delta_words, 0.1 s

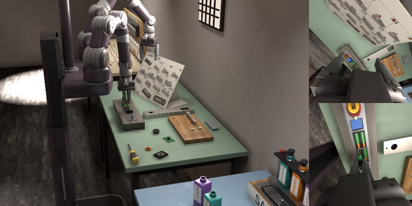R -163 822 2060, 0 100 0, 97 -1 25, 13. L -36 623 2297, 0 100 -1, 88 0 -47, 94. Base. Camera 938, 0 38 93, 100 0 0

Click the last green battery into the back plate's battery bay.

R right 1 down 3 tipaway 0 close 13 L right 1 down 1 away 1 tipaway 0
